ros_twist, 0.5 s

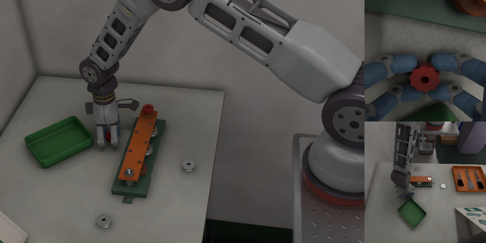R 814 -225 2, 0 1 -100, -22 98 1, 13, tips 18 -15 130, 18 14 131, -18 10 130, -18 -10 130. Base. Camera 441 735 972, 13 -73 -67, -99 -16 -2

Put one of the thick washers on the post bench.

twist: {linear: {x: -0.019, y: 0.041, z: 0.090}, angular: {x: 0.00, y: 0.00, z: 0.27}}
gripper: {position: 0.031}
thumb: {thumb_x: 0.000, thumb_y: -0.011, thumb_z: 0.003}
index: {index_x: 0.000, index_y: 0.015, index_z: 0.000}
middle: {middle_x: 0.000, middle_y: 0.022, middle_z: 0.002}
ring: {ring_x: 0.000, ring_y: -0.022, ring_z: 0.000}
cmd_vel: {linear: {x: 0.000, y: 0.000}, angular: {z: 0.000}}
